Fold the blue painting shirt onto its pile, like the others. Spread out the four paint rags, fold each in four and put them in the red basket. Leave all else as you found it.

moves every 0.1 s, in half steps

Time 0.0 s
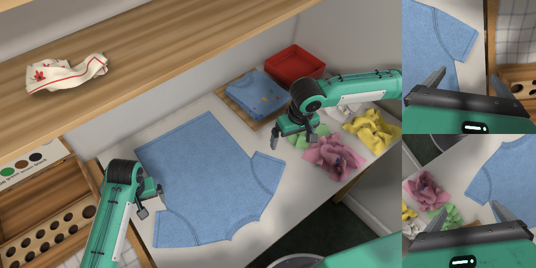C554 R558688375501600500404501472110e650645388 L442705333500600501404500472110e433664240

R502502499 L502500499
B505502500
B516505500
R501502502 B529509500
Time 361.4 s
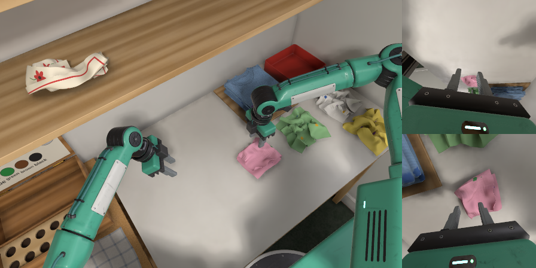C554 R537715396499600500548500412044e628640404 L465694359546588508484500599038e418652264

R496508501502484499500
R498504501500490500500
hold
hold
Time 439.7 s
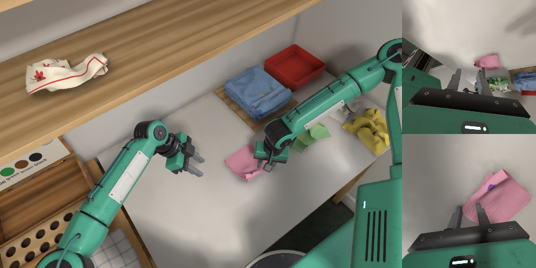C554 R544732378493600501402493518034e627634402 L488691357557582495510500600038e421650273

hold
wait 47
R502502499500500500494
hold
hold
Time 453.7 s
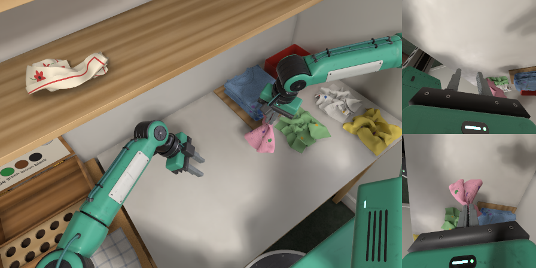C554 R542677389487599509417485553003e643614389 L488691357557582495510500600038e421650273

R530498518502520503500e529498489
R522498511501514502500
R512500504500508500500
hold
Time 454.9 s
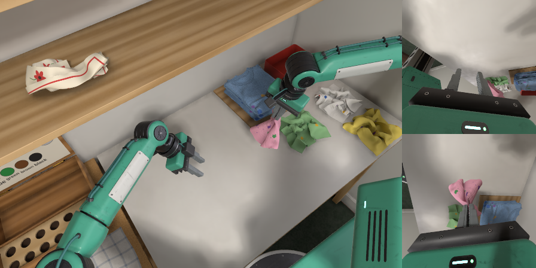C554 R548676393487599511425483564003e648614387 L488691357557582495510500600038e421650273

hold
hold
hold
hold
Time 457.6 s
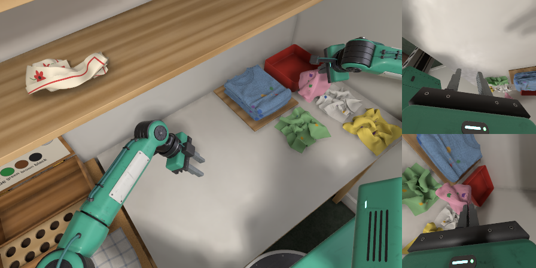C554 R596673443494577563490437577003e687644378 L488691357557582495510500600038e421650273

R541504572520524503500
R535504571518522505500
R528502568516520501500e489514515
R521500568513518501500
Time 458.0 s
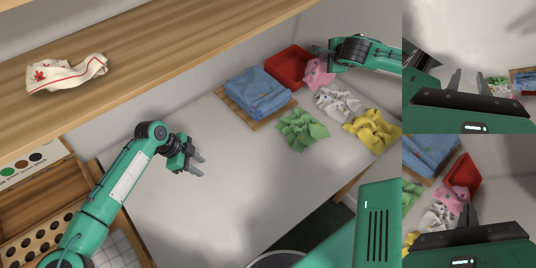C554 R603673458504569572503428569003e686647380 L488691357557582495510500600038e421650273

R512502570510514500500
R506502571507510500500
R500502573507508500500
R495502577507506500500
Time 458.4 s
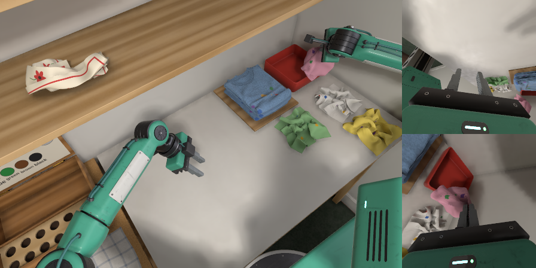C554 R605674475509566575508425565003e681646384 L488691357557582495510500600038e421650273

R491500580507506500500e450480530
R489500579507506500500
R488502577507508500500e444496535
R490504576506508498500e444504535
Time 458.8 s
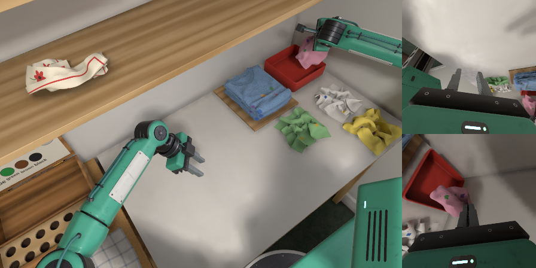C554 R603675492514562577511422561003e670644391 L488691357557582495510500600038e421650273

R490508576504504499500e444504532
R490512573e443502530
R492516572e442500526
R489520571503500500500
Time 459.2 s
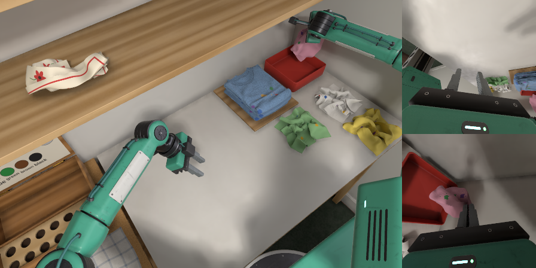C554 R601678509515561577511421560003e659645397 L488691357557582495510500600038e421650273

R489522567
R489522561
R492516547503498500500
R493512532
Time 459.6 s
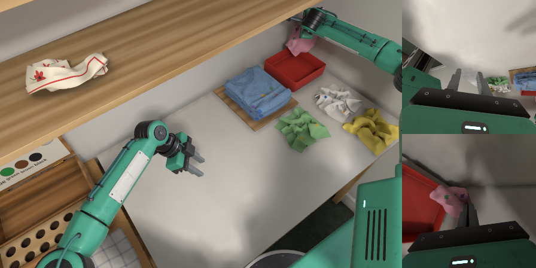C554 R599682521515561578511420560003e648648402 L488691357557582495510500600038e421650273

R496506512
R498500501
hold
hold
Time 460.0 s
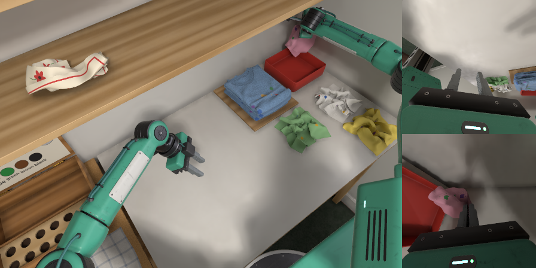C554 R599682522514560579511420559003e646648403 L488691357557582495510500600038e421650273

hold
hold
hold
R499498496
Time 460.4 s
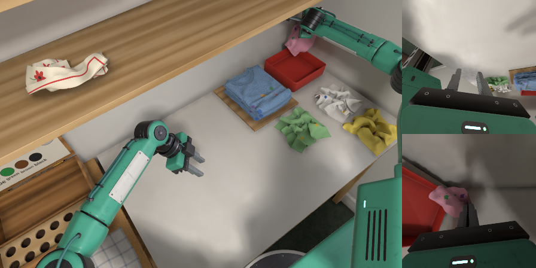C554 R599683522514560578511420559003e646648403 L488691357557582495510500600038e421650273

hold
hold
hold
hold
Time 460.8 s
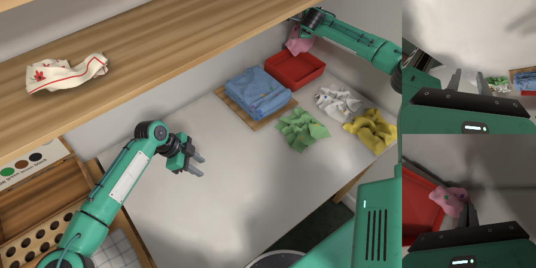C554 R599682522514560578511420559003e646648402 L488691357557582495510500600038e421650273

hold
hold
hold
hold
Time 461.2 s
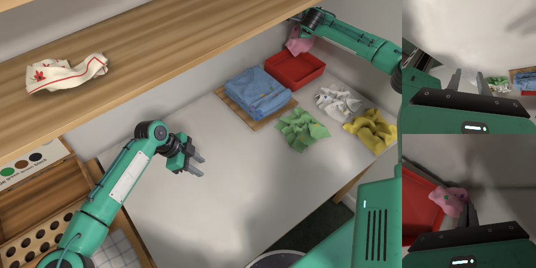C554 R599682522514560578511420559003e646648402 L488691357557582495510500600038e421650273

hold
hold
hold
hold
hold
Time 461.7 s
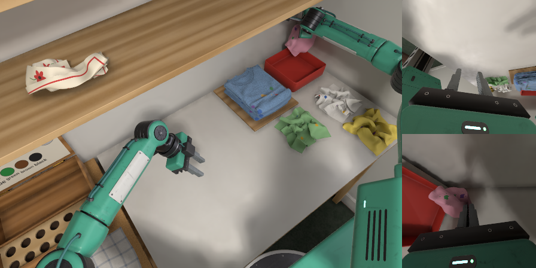C554 R599682522514560578511420559003e646648402 L488691357557582495510500600038e421650273

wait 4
R502502506
R504506517
R505514524
R504520527
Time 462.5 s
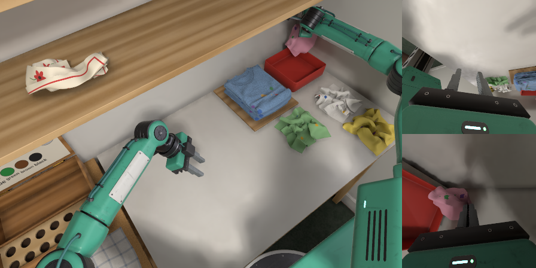C554 R599684526514560578511420559003e643650404 L488691357557582495510500600038e421650273

R503526518
R501534504e483510507
R502540496
R500542490
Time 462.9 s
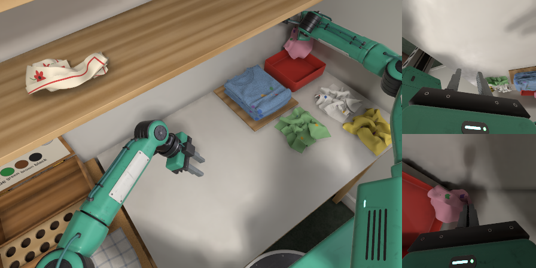C554 R600691528514560579511420559003e641652405 L488691357557582495510500600038e421650273

R497542482
R495536476
R494530467
R495530462
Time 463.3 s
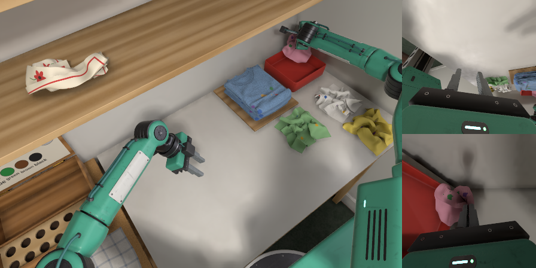C554 R599699524514560579511420559003e645655404 L488691357557582495510500600038e421650273

R493528463
R493528463
R493528463497500500500e515512497
R495526462e517514496
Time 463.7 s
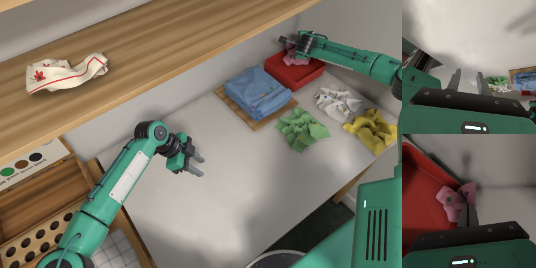C554 R598704517514560579511420559003e650656403 L488691357557582495510500600038e421650273

R495528462494502502500
R492528461492502503500
R492528461487500502500
R492530461482498503500
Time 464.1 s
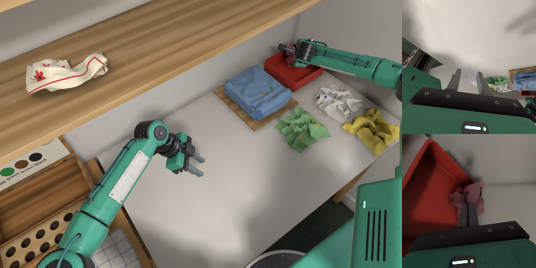C554 R597711509514564575512423563003e654658402 L488691357557582495510500600038e421651273

R492530461481500504500
R494530460479500505500
R493530459476500505500
R492528461475500506500
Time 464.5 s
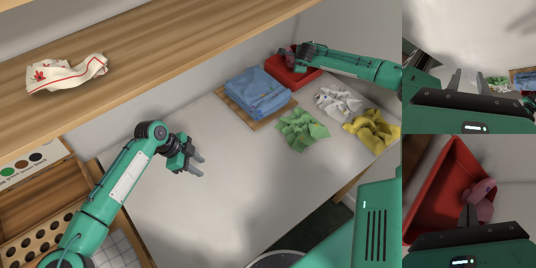C554 R595718501512577563514436575003e655659401 L488691357557582495510500600038e421651273

R494520470478500503500
R497512478485500503500
R498506487
R501502494497500500500
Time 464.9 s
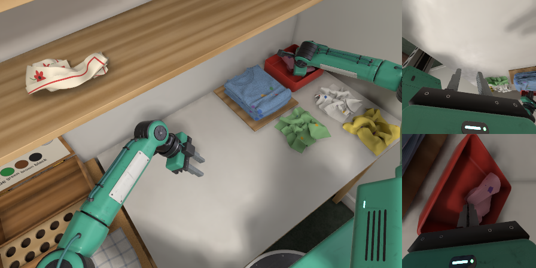C554 R594721496510584554515445582003e655660401 L488691357557582495510500600038e421651273

hold
R499500498
hold
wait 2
R502500499
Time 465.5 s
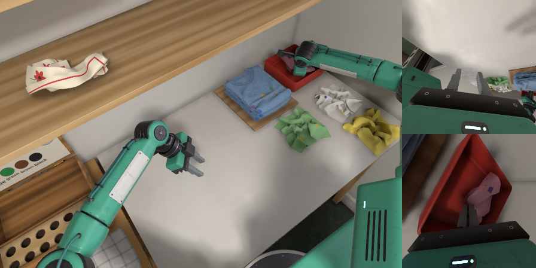C554 R594721496510584553515446583003e655660401 L488691357557582495510500600038e421651273

hold
hold
hold
R500502493497500502500
R498506487492500503500
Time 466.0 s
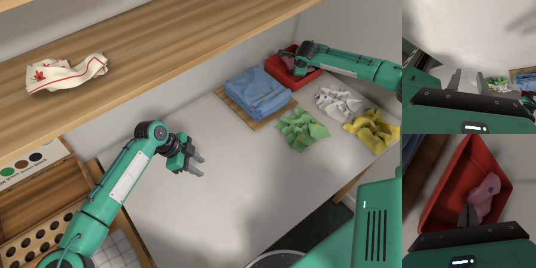C554 R594721496510584553515446583003e655660401 L488691357557582495510500600038e421651273

R496510481487500502500e490492503
R494512475482500503500e488492504
R495510472481500504500e489500505
R495512472478500503500
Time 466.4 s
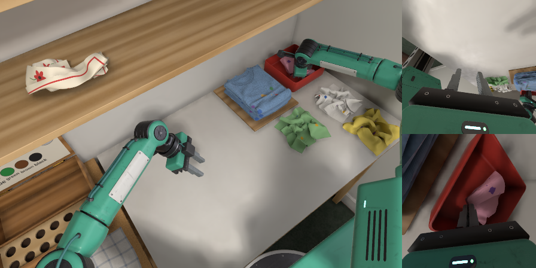C554 R593724491507591541516459590003e654659402 L488691357557582495510500600038e421650273

R497514475478500503500
R495512476478500503500
R497510478478500503500
R496508481481500504500
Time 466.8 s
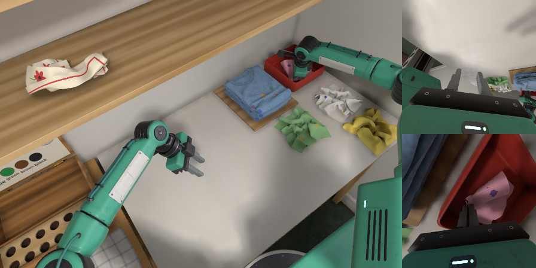C554 R592726486505597525517474595003e652661403 L488691357557582495510500600038e421650273

R497506485485500503500
R497504490490500503510
R500502493491500501507
R501498494494500502508
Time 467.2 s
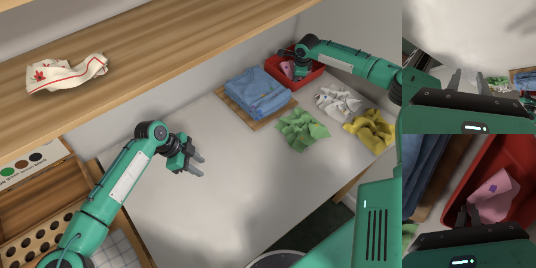C554 R592727485503598518518482597010e650662403 L488691357557582495510500600038e421650273

R499496496496500501500
R499496496496500501505
R498492497496500501500
R500490497
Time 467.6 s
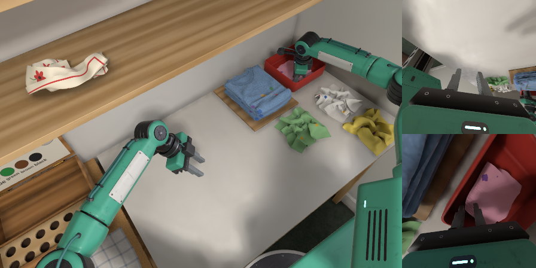C554 R592726484503599514518485597022e649661403 L488691357557582495510500600038e421650273

R500492497498500501500
hold
hold
hold
R500488500
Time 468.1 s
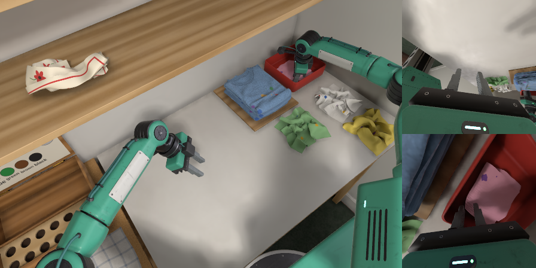C554 R592725484502599514518486597022e649661403 L488691357557582495510500600038e421650273

R500472500
R500452500
R502438499500500500505e492470499
R499428491
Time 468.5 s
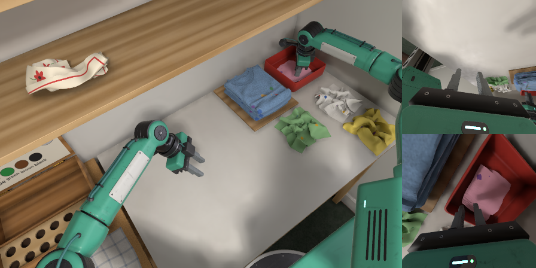C554 R592714485502599514518486597027e649658403 L488691357557582495510500600038e421650273

R496424481502500499508
R494428467
R496440459499498498500
R496458459496486498500
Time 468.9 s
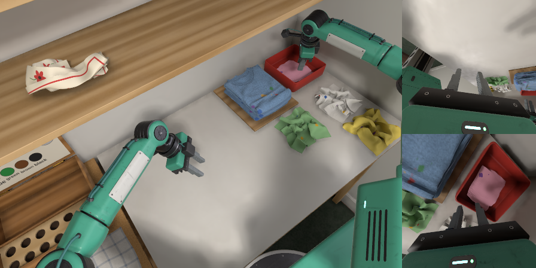C554 R591700478503599514516486598030e652652401 L488691357557582495510500600038e421650273

R497472461494476499500
R499480461493470500500
R501482460493468500503e513490494
R503486459492468499500
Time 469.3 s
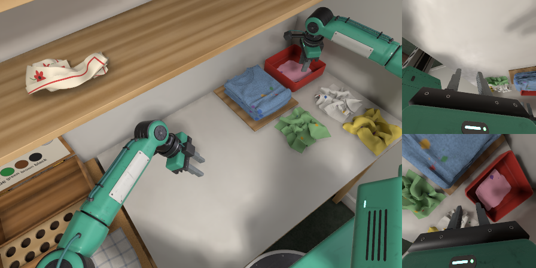C554 R591696471500600510497490599033e657650399 L488691357557582495510500600038e421650273

R503488456492468499500
R504488458493470500500
R506490457494470499500
R507494458494472499500
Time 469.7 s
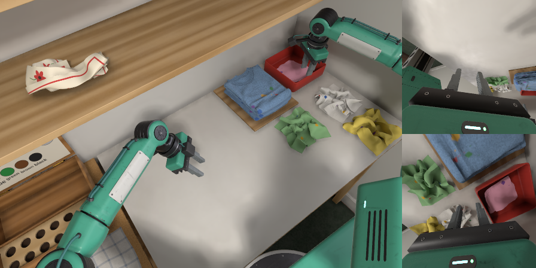C554 R592693462500600504472496596033e661650397 L488691357557582495510500600038e421650273

R507496461493474497503
R507498468494478499500
R505500477496484501500
hold
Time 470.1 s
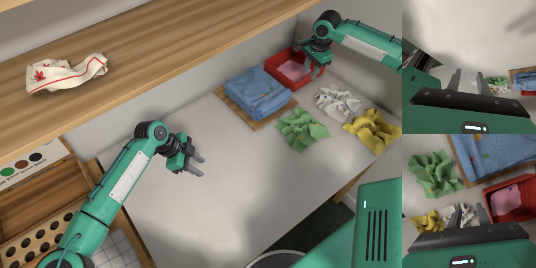C554 R593693456500600500459500591036e665651396 L488691357557582495510500600038e421650273

R501502494
hold
hold
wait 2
R500500510500506500500
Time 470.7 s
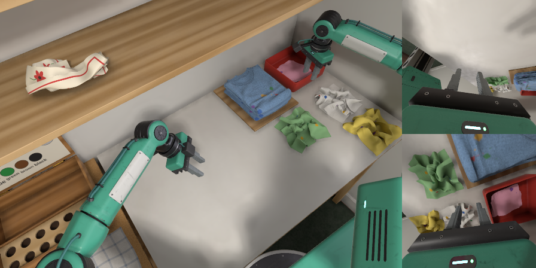C554 R593693456500600500459500591036e665651396 L488691357557582495510500600038e421650273

R497502524500512500500
R495506538500518500500e466490514
R495510548500524500500
R495512552502528499500
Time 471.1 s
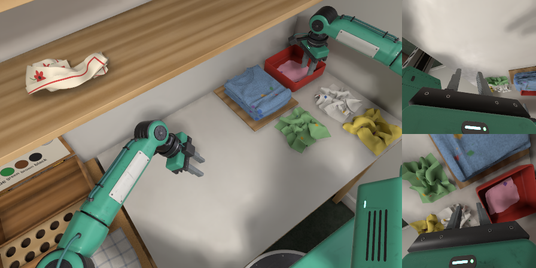C554 R592694465500600499473500596036e659650398 L488691357557582495510500600038e421650273

R495520555502530499500
R495526552500532500500
R497530544500532500503
R498532538502532499500
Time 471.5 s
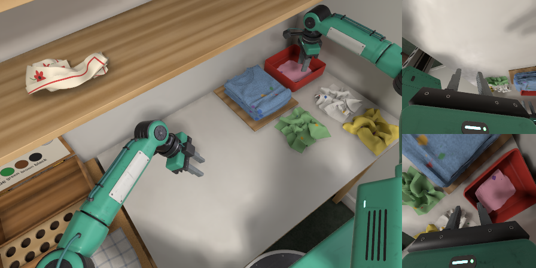C554 R592700476500600499496501600039e650652402 L488691357557582495510500600038e421650273

R498534536502530499500
R499538530501524502500
R500544524501518502500e469514512
R501554522502514499500e470514509
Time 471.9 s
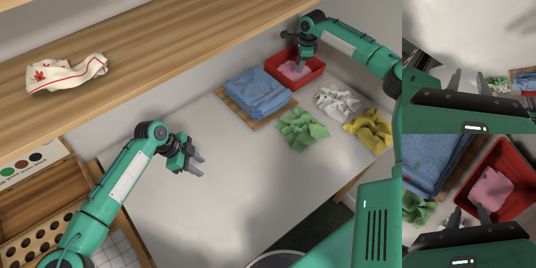C554 R592709483500600500513500599039e644655404 L488691357557582495510500600038e421650273

R500562517502510499500
R500564510500508500500
R502562503
R502558499
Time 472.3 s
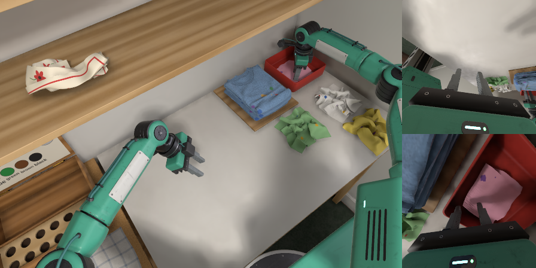C554 R592722485500600499518500598039e641660406 L488691357557582495510500600038e421650273

R500552497
R498542497
R499530498
R499514498
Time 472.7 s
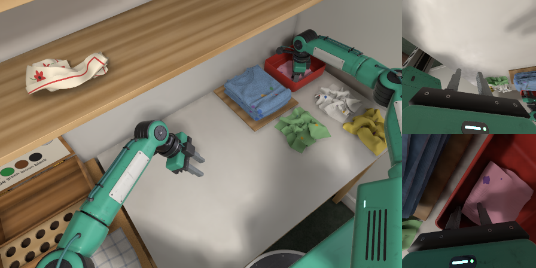C554 R592730485500600500518500598039e641665406 L488691357557582495510500600038e421650273

R500506497500502500497
R500504497500502500496
R500504497500500500490
R499504496500500500503
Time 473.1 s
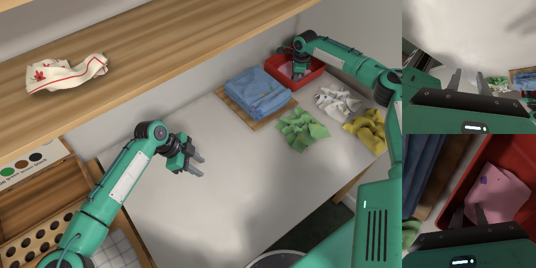C554 R592730485500600500519500598029e641665406 L488691357557582495510500600038e421650273

hold
hold
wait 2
R503502500500500500492
R502502503500500500490
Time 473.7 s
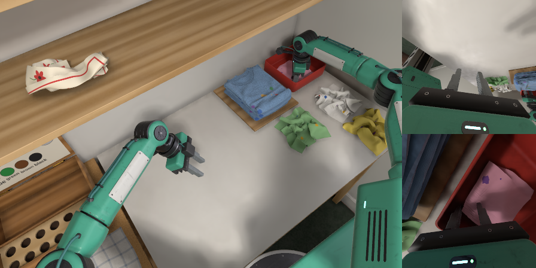C554 R592730485500600501519499598030e641665406 L488691357557582495510500600038e421650273

R501502504498500501492
R501502504498500501490
R503502505500500500492
R503502505500500500491
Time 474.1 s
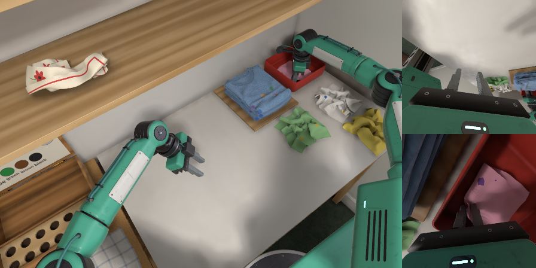C554 R592730487500600500519500598015e639665406 L488691357557582495510500600038e421650273

R502502506500500500492
R502500506500500500495
hold
R502500499
